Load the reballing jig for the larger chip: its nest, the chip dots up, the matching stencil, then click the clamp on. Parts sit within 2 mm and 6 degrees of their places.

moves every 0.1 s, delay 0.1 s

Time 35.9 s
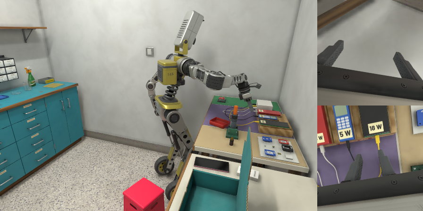C520 R652616554540591487469500405035e574560516 L544712723583551522446564555110e483613706

R504503445500500501495
R503504445500499502500
R503505445500499502500e491504500
R503506445e495503500
R504507446500499501497e500501500
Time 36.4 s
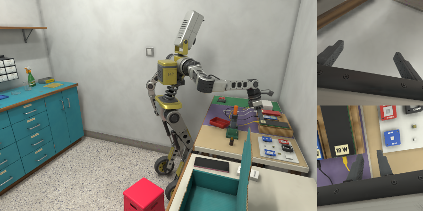C520 R654618524537592488470500405030e563563515 L544712723583551522446564555110e483613706

R503510446500499502500e506499500
R504512447e512499500
R503517448500500502500e517497501
R503522450e522497502
R503524454500499501500
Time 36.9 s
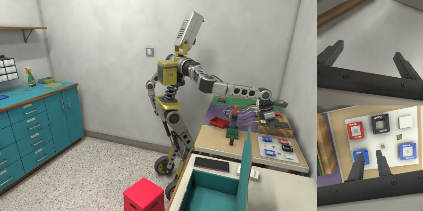C520 R656625495534593490471500404027e567562515 L544712723583551522446564555110e482613706

R502524458500499501500
R502519466500500501500
R502513475
R501506486499500500500
hold
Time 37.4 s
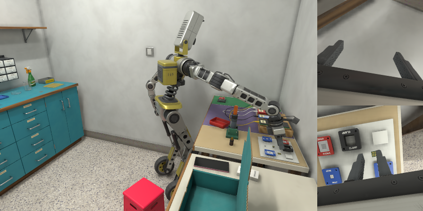C520 R657636475533594491471501404027e583559518 L544712723583551522446564555110e482613706

hold
hold
R501508501
R500516501
R500518500
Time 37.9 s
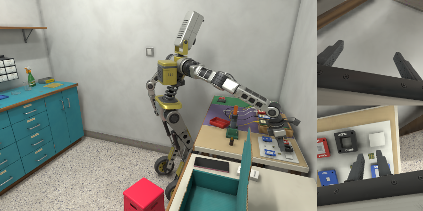C520 R657637473533594490471500404027e585559519 L544712723583551522446564555110e482613706

R500515500
R500509500
hold
hold
hold
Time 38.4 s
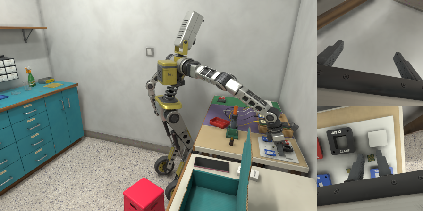C520 R657643474533594490471500404026e590560521 L544712723583551522446564555110e482613706

hold
R500502500500500500497
hold
R500502500500500500497
hold
R500502500500500500497
hold
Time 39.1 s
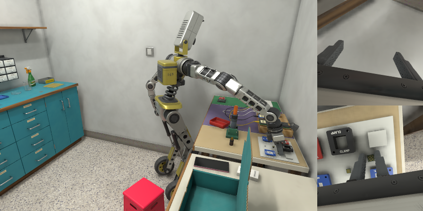C520 R657643473533594490471500404020e590560521 L544712723583551522446564555110e482613706

R500502500500500500497
hold
R499502500500500501497
hold
R500498501
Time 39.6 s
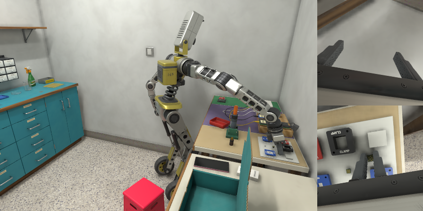C520 R657643473533594490471500404014e590560521 L544712723583551522446564555110e482613706

R500490501
R500483500
R499482500
R500488500
R500495500
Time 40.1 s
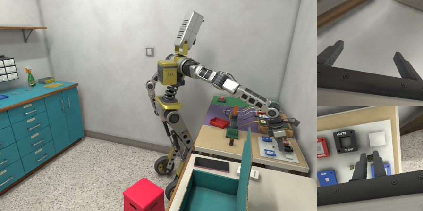C520 R657637474533594490471500404014e585559519 L544712723583551522446564555110e482613706

hold
hold
hold
R500495512501500500500
R499488525
R498482535
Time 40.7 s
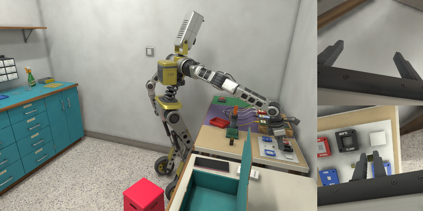C520 R657635476532594491471500404014e582559518 L544712723583551522446564555110e482613706

R498480541
R497481546499501500500
R497483550
R497485552
R497487553
